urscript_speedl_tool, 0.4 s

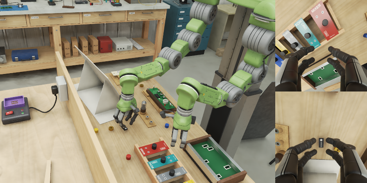R 4 789 929, 0 100 0, -80 0 -61, 25, tips 18 -20 146, 18 21 146, -18 21 146, -18 -20 146. L 225 712 743, 0 100 0, 19 0 98, 36, tips 18 26 147, 18 -26 146, -18 -26 146, -18 26 146. Base. Camera 837, 4 54 84, 100 -8 0

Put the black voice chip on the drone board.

speedl(in_tool([-0.007, -0.001, 0.011, 0.01, 0.00, 0.03]), a=5) # right
rq_move(201) # right
set_thumb([0.000, 0.000, 0.000]) # right
set_index([0.000, 0.000, 0.000]) # right
set_middle([0.000, 0.001, 0.002]) # right
set_ring([0.000, 0.000, 0.000]) # right
speedl(in_tool([0.000, 0.000, 0.000, 0.00, 0.00, 0.00]), a=5) # left
rq_move(181) # left
set_thumb([0.000, 0.000, 0.000]) # left
set_index([0.000, 0.000, 0.000]) # left
set_middle([0.000, 0.000, 0.000]) # left
set_ring([0.000, 0.000, 0.000]) # left
set_base([0.000, 0.000, 0.000])
